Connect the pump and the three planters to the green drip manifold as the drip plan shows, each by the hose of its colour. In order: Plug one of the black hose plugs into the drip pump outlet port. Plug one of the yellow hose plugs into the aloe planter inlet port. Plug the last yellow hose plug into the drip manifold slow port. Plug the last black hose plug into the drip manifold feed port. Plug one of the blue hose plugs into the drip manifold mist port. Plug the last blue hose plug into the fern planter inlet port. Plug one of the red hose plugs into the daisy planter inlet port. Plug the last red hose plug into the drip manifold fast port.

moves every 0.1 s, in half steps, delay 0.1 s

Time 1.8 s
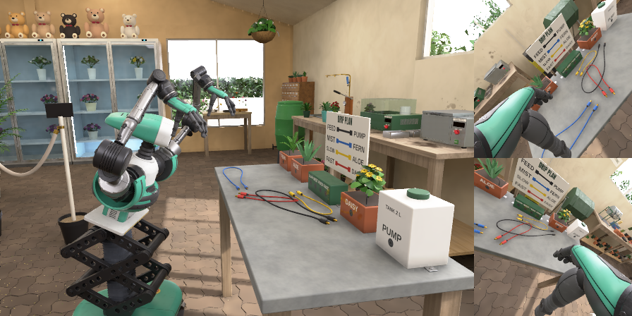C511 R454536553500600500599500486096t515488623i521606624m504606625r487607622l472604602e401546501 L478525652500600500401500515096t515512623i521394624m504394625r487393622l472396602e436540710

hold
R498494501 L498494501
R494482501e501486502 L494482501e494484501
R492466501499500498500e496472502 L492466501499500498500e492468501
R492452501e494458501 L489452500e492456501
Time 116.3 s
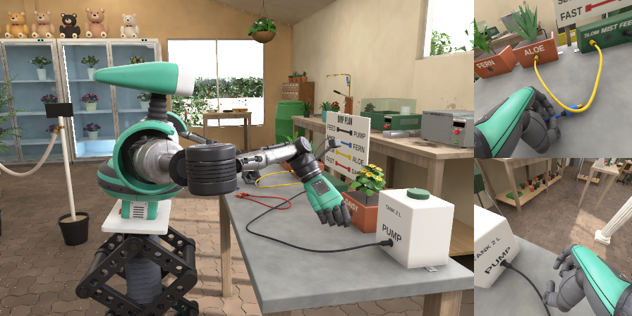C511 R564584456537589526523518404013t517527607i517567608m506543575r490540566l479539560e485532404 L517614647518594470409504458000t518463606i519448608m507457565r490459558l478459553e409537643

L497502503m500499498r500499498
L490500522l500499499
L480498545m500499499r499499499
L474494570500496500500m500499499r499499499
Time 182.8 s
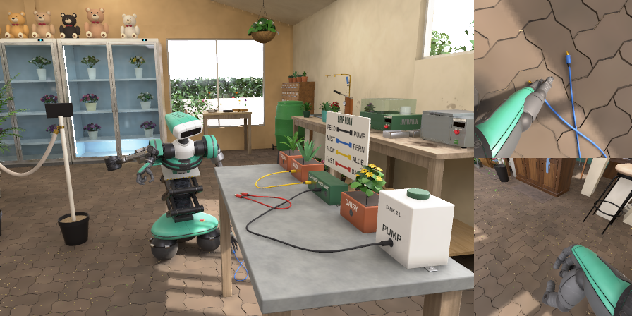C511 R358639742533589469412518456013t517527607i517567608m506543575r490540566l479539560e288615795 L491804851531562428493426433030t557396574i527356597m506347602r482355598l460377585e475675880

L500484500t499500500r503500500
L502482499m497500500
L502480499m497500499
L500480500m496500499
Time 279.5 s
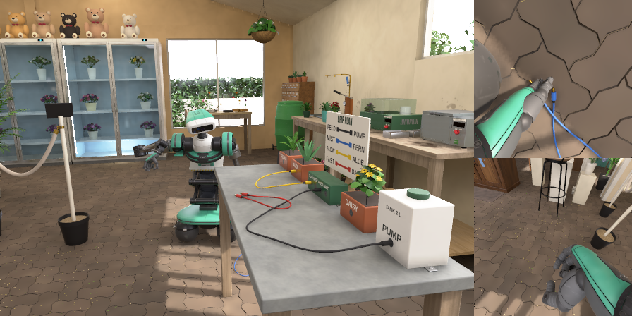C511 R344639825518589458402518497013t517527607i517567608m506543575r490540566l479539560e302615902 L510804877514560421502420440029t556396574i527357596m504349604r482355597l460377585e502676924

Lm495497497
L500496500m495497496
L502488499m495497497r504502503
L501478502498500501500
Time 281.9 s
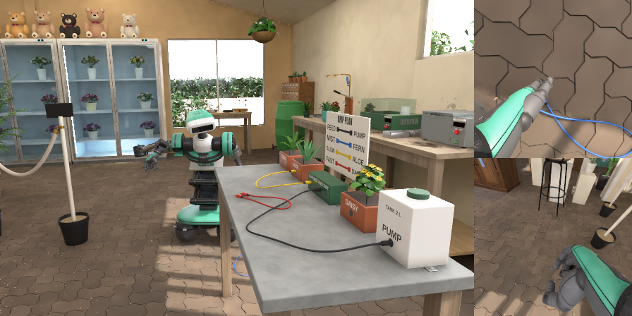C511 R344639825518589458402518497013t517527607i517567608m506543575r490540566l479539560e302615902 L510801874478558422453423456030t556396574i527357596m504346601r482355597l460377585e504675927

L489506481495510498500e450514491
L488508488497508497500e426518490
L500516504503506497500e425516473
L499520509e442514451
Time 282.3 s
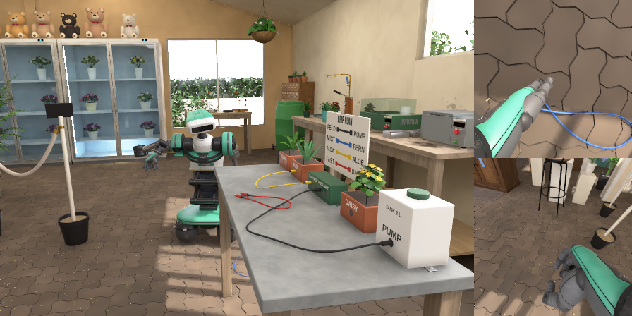C511 R344639825518589458402518497013t517527607i517567608m506543575r490540566l479539560e302615902 L509803872474558423448424461030t556396574i527357596m504346601r482355597l460377585e492678924

L482518499501500502500e464510452
L478510490499498503500e486504471
L489502485e499502487
L492500482m500501502
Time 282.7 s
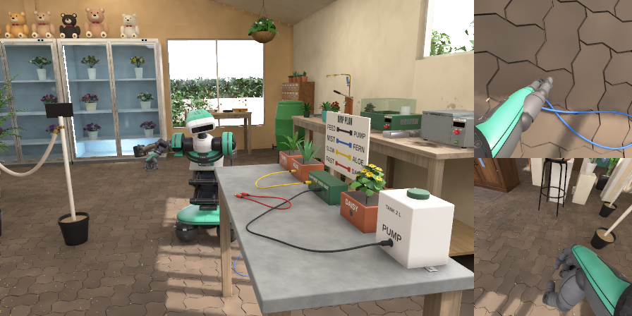C511 R344639825518589458402518497013t517527607i517567608m506543575r490540566l479539560e302615902 L506805871474558423449424460030t556396574i527357596m505345600r482355597l460377585e488679917

L492498477497500503500m499502503
L492496477m498505506
L492494477m498507508
L492492475m497509511
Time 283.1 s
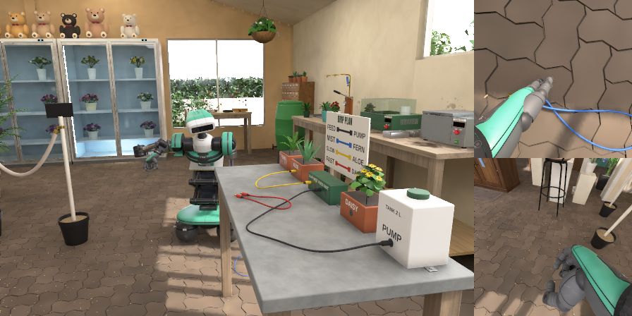C511 R344639825518589458402518497013t517527607i517567608m506543575r490540566l479539560e302615902 L504806869475561425448426457033t556396574i527357596m506340593r482355597l460377585e488679914

L490490472492502508500m497508511
L487488471m497510512
L487490471492500508500m497511514r500499499
L488490472m496512516e509500507
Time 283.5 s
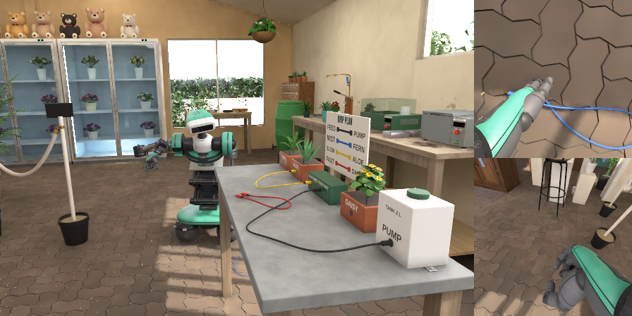C511 R344639825518589458402518497013t517527607i517567608m506543575r490540566l479539560e302615902 L503807865474561425448426457034t556396574i527357596m506338590r482355597l460377585e489679912

L487488471492500508500m496515518r501500500e512500508
L486490473m496515518r501501501e514498507
L486488473m496517520e511498510
Lm496519521r501499499e507500521
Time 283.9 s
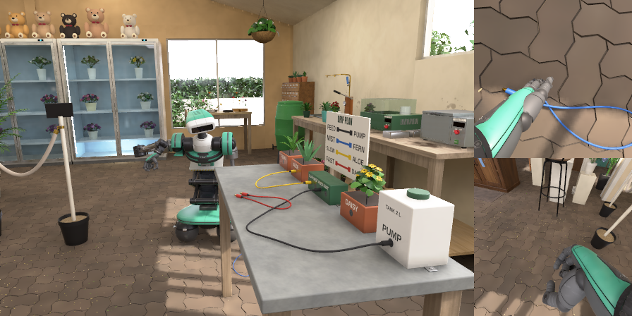C511 R344639825518589458402518497013t517527607i517567608m506543575r490540566l479539560e302615902 L501807862475562426448427456034t556396574i527357596m505338589r482355597l460377585e491679908

Lm496521524r501500499
Lm495522525r501499499
Lm495524526r501500499
Lm495525526r501501501
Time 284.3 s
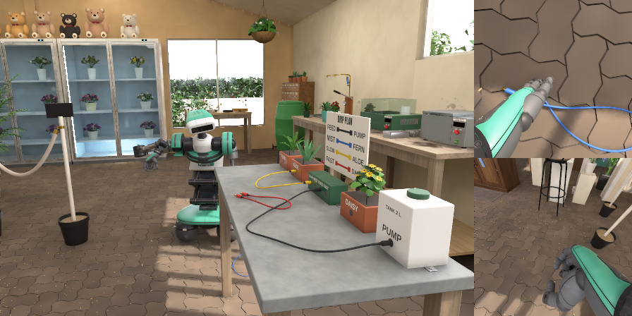C511 R344639825518589458402518497013t517527607i517567608m506543575r490540566l479539560e302615902 L501808862476564427447429454034t556396574i527357596m505338590r482354596l460377585e490679905

Lm496526527r502501500
Lm497528529r502502501
Lm498529530
L488484498m498531530r502502502
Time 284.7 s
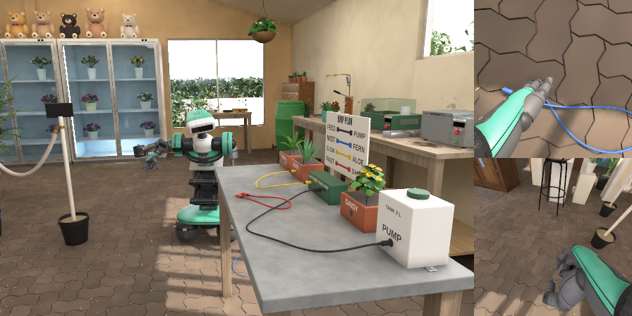C511 R344639825518589458402518497013t517527607i517567608m506543575r490540566l479539560e302615902 L501807860476564427447428454034t556396574i527357596m503338590r482356597l460377585e490679905

Lm498531530r502500500
Lr502500500
Lm499531530r502500500
Lm499531529r502499500
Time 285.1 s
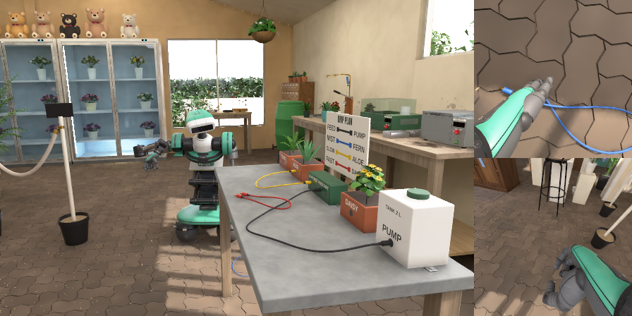C511 R344639825518589458402518497013t517527607i517567608m506543575r490540566l479539560e302615902 L501807860476564427447428455033t556396574i527357596m503340593r482357598l460377585e490679904

hold
Lr502500501
Lr502500500
Lr502499499
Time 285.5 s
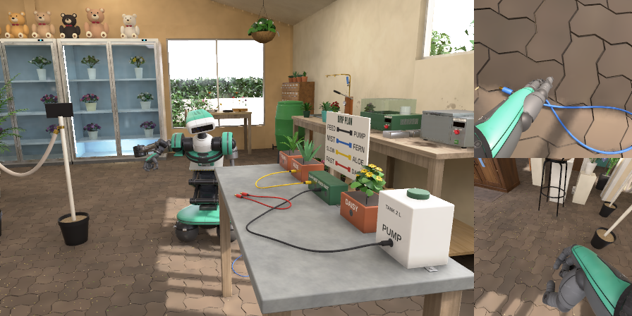C511 R344639825518589458402518497013t517527607i517567608m506543575r490540566l479539560e302615902 L501807860476564427447428454033t556396574i527357596m504340593r482357599l460377585e490679904

hold
Lm499531529
Lr502498499
Lr502498498
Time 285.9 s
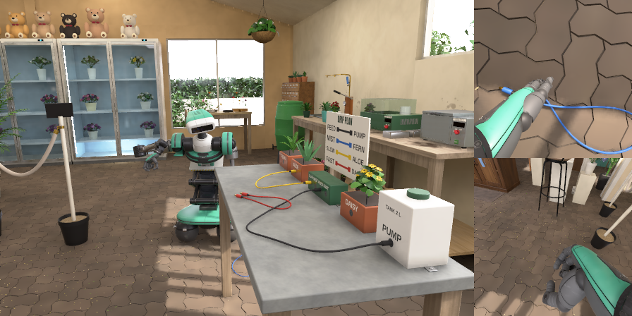C511 R344639825518589458402518497013t517527607i517567608m506543575r490540566l479539560e302615902 L501807860476564427448428454033t556396574i527357596m504340593r483357599l460377585e490679904

Lr502498498
Lr502499499e520502557
Lm499532529r502498497
L490488513m498532526r502500499e532500558
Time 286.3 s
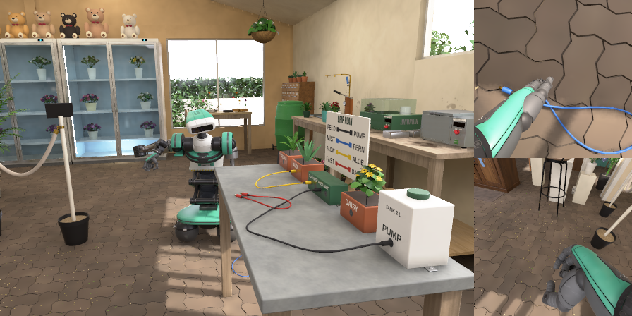C511 R344639825518589458402518497013t517527607i517567608m506543575r490540566l479539560e302615902 L500806857475562426448427456028t556396574i527357596m509350605r484354597l460377585e490679904

Lm495526518r500500499e537500556
Lm494521513r498500501
Lm498493496r498501501e533496531
Lm500477485
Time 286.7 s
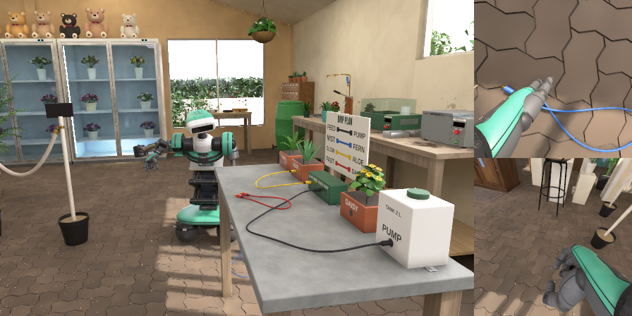C511 R344639825518589458402518497013t517527607i517567608m506543575r490540566l479539560e302615902 L499806860473559424451424458017t556396574i527357596m504373622r482354597l460377585e495679908

L503492501m500476482r500499499e525494502
L502496499m500484486r500498498e519496494
L508496499501500497500m499490489r500497496e521496498
L509494496504498494500m499492491r500498497e525496507
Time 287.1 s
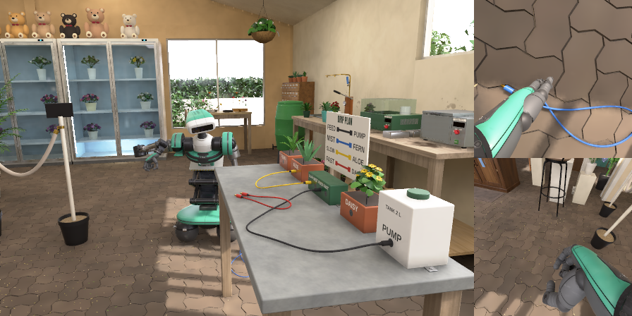C511 R344639825518589458402518497013t517527607i517567608m506543575r490540566l479539560e302615902 L500805860473559424451423459029t556396574i527357596m505348604r482355598l460377585e498678908

L511490495508498492500m500497496e529494507
L507484497508500492500m500499499r500498498
L504472498505500496500
L502458499r500498497
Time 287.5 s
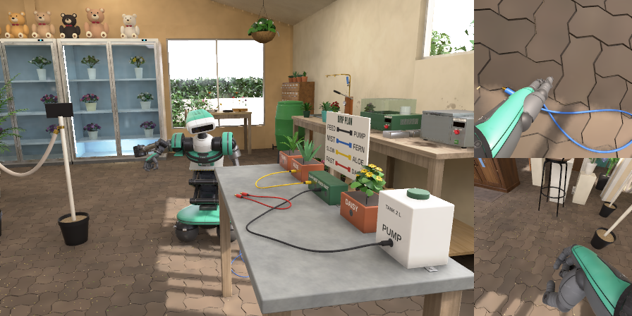C511 R344639825518589458402518497013t517527607i517567608m506543575r490540566l479539560e302615902 L501802860476563426447428455030t556396574i527357596m504346602r482354596l460377585e507676911

L501444497r500499499
L500444500r500501501
L500464500r500502502
Lr500501501
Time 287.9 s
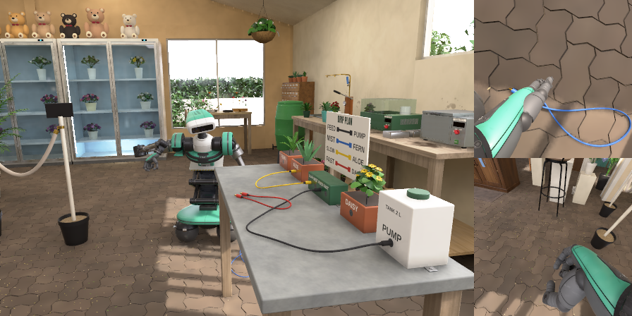C511 R344639825518589458402518497013t517527607i517567608m506543575r490540566l479539560e302615902 L501793860476564427447428454030t556396574i527357596m504346602r482354597l460377585e519670915

Lr500501500
hold
hold
Lm500498498
Lt509505502i499501502m500499498
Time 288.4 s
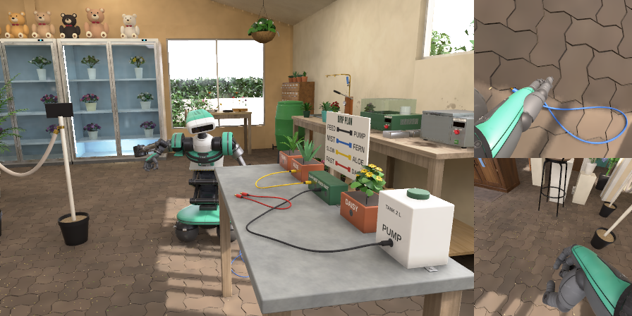C511 R344639825518589458402518497013t517527607i517567608m506543575r490540566l479539560e302615902 L501792860476563426448428455030t556396574i527357596m504346602r482356597l460377585e519670915

Lt528530514i498505505m500503502r501501502
Lt525564530i496510508m500512505r502505504l503500500
Lt495592539i496509507m500515504r504507505l506499499
Lt451599524i497508505m500518501r504511505l508498499
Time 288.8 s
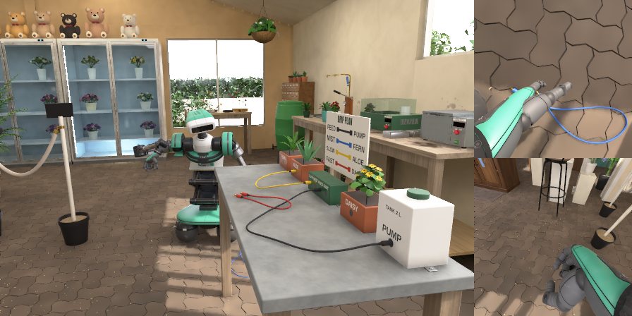C511 R344639825518589458402518497013t517527607i517567608m506543575r490540566l479539560e302615902 L501792860476563426448428455081t581459606i523366604m504359609r485361602l463377585e519670915

Lt438573504m500510499l506499500
Lt455542491m500505499r501505501l503499500
Lt479519489
Lt492508493l501499499
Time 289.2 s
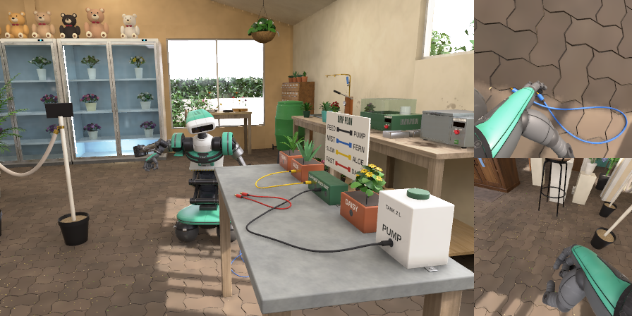C511 R344639825518589458402518497013t517527607i517567608m506543575r490540566l479539560e302615902 L501792860476563426448428455096t518535608i521370607m504370608r487369604l469376584e519670915

Lt495503496
L499500498t498501499
L497498493498502501500
L491494484494504502500
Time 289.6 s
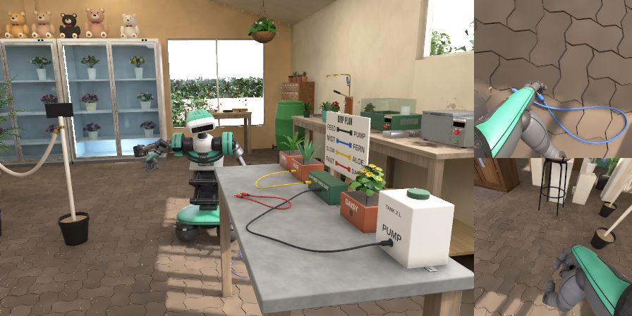C511 R344639825518589458402518497013t517527607i517567608m506543575r490540566l479539560e302615902 L501792859476563426447428455096t515537607i521370607m504370608r487369604l469375583e519670915

L484492474490506502500
L479490466486510504500
L476486458483512505500
L472484455481514506500
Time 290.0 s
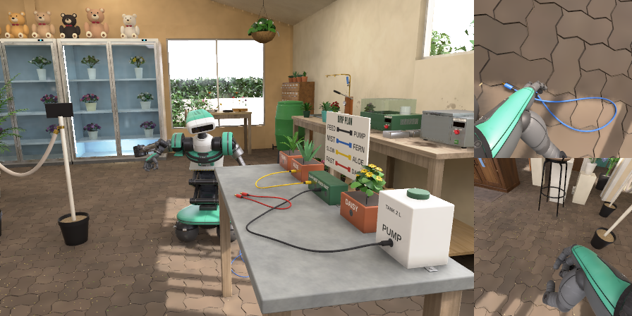C511 R344639825518589458402518497013t517527607i517567608m506543575r490540566l479539560e302615902 L496789851468554422447422468096t515537607i521370607m504370608r487369604l469375583e518671914

L468482455480516504500e479510511
L466480456480520504500e476512515
L464480461480522504500
L463482466482524503500
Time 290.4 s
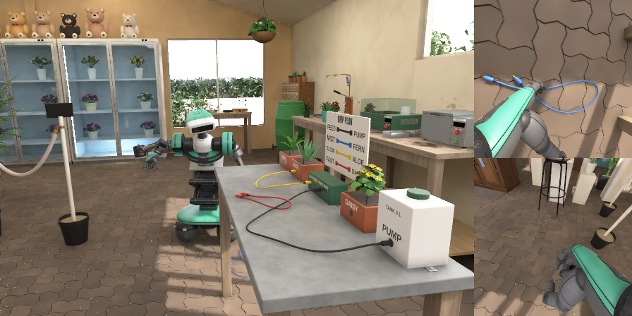C511 R344639825518589458402518497013t517527607i517567608m506543575r490540566l479539560e302615902 L489785842457543421446417485096t515537607i521370607m504370608r487369604l469375583e513673916

L465486474486524502500
L467490484489526500500e471510514
L472498497493526499500e467510519
L475506508498528496500e466510517
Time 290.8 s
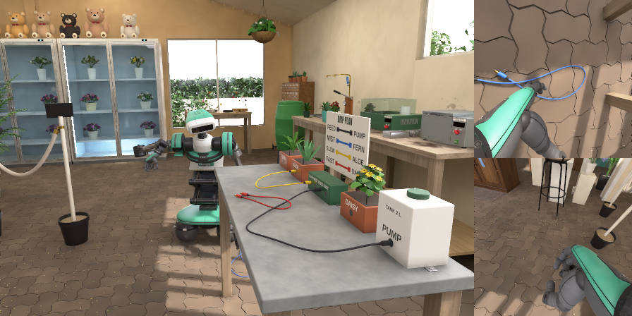C511 R344639825518589458402518497013t517527607i517567608m506543575r490540566l479539560e302615902 L481783839441536428445416503096t515537607i521370607m504370608r487369604l469375583e507675919

L480514519504528494500e470508515
L486522532508526492500e470508515
L490528543513524490500e470506515
L495534554517522488500e471504514
